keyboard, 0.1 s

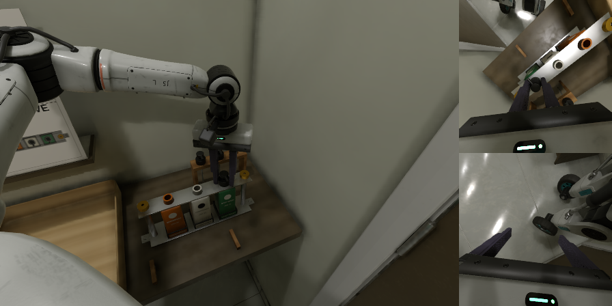R 160 886 -428, -29 94 20, 11 -18 98, 128. L -14 427 400, 0 100 0, -99 0 15, 30. Base. Head 32 40. Camera 1370, 0 64 77, 100 0 0

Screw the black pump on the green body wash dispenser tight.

L> w1 z18
